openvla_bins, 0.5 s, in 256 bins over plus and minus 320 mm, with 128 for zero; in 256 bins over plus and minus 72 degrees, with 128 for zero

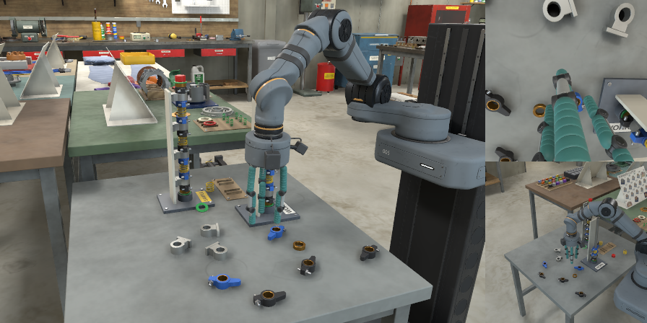R 50 126 975, -3 93 37, -92 -17 36, 53. Base. Camera 529, 1 -94 -34

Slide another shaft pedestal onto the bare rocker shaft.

96 142 107 126 149 132 105 128 128 128
